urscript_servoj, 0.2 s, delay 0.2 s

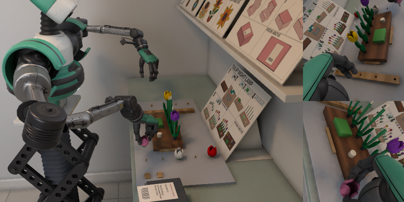R joints 68 69 -87 131 59 -45 17, 366 -114 88, 0 0 -100, 62 79 0, 29, tips 15 24 124, 24 68 125, 6 68 125, -10 41 61, -22 40 55. L joints 96 103 -97 125 108 -56 -28, 355 321 185, -6 -6 -100, -71 71 0, 55, tips 15 -12 124, 24 -82 125, 6 -81 125, -10 -40 66, -22 -39 59. Torso joints 319. Base. Camera 456 -1187 723, -5 91 -40, 100 4 -2
servoj([1.1888, 1.1984, -1.5211, 2.2889, 1.0377, -0.7808, 0.2928]) # right
rq_move(178) # right
set_thumb([0.015, 0.024, 0.124]) # right
set_index([0.024, 0.068, 0.125]) # right
set_middle([0.006, 0.068, 0.125]) # right
set_ring([-0.010, 0.041, 0.061]) # right
set_little([-0.022, 0.040, 0.055]) # right
servoj([1.6810, 1.7967, -1.6918, 2.1786, 1.8874, -0.9714, -0.4938]) # left
rq_move(110) # left
set_thumb([0.015, -0.012, 0.124]) # left
set_index([0.024, -0.082, 0.125]) # left
set_middle([0.006, -0.081, 0.125]) # left
set_ring([-0.010, -0.040, 0.066]) # left
set_little([-0.022, -0.039, 0.059]) # left
set_torso([0.319])
set_base([0.000, 0.000, 0.0000])

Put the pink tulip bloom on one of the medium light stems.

servoj([1.2945, 0.9017, -1.4714, 2.2811, 0.9908, -1.0107, 0.5515]) # right
rq_move(218) # right
set_thumb([0.016, 0.029, 0.123]) # right
set_index([0.023, 0.065, 0.125]) # right
set_middle([0.007, 0.065, 0.125]) # right
set_ring([-0.010, 0.040, 0.061]) # right
set_little([-0.021, 0.040, 0.055]) # right
servoj([1.6805, 1.7962, -1.6926, 2.1777, 1.8878, -0.9706, -0.4948]) # left
set_little([-0.021, -0.039, 0.059]) # left
set_base([0.000, 0.000, -0.0001])
